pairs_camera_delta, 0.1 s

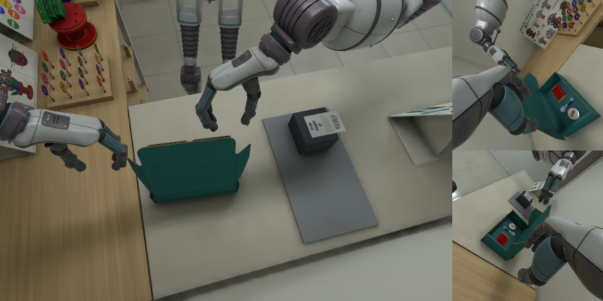R -281 24 590, 1 61 80, 98 -18 12, 54, tips 21 21 153, 30 95 154, 6 96 154. L 7 -72 611, -5 75 66, 98 -8 16, 54, tips 21 -21 153, 30 -95 155, 6 -96 154. Base. Camera 1633, 4 -40 -92

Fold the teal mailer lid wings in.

R: position x=+19 y=-17 z=+7 rotation rx=-5.5 ry=-3.4 rz=-7.5 grip=+1 thumb thumb_x=+0 thumb_y=+0 thumb_z=+0 index index_x=+0 index_y=+0 index_z=+0 middle middle_x=+0 middle_y=+0 middle_z=+0 | L: position x=+13 y=+15 z=+10 rotation rx=+1.4 ry=+7.4 rz=+5.8 grip=+1 thumb thumb_x=+0 thumb_y=+0 thumb_z=+0 index index_x=+0 index_y=+0 index_z=+0 middle middle_x=+0 middle_y=-1 middle_z=+0 | base forward=+0 left=+0 turn_left=+0.0
